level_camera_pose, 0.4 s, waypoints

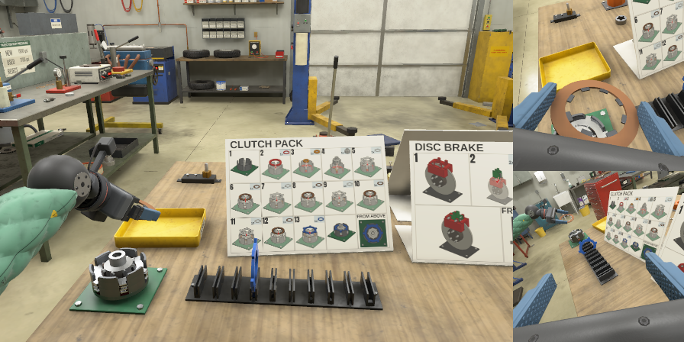R 544 237 653, -90 22 37, 41 13 90, 110. L -252 345 751, 25 54 81, 85 28 -45, 99. Base. Camera 1359, 0 35 94, 100 1 0
R636559413410522537541513590110 L437586438525554581585528455099 B500500500

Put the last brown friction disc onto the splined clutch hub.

L426603439524534591596506473090
